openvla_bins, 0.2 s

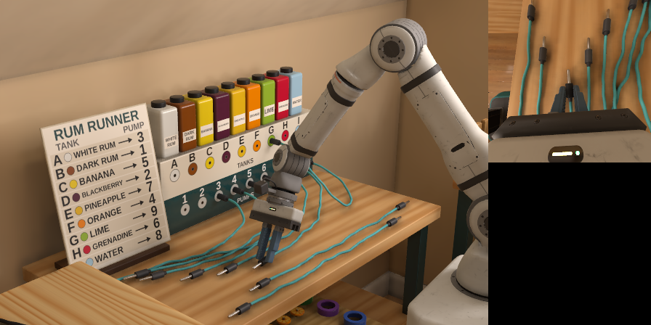R 48 213 1691, -27 96 -9, -82 -18 55, 15. Base. Camera 799, -1 -94 -34

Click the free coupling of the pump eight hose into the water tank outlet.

128 104 121 128 136 131 0 128 128 128
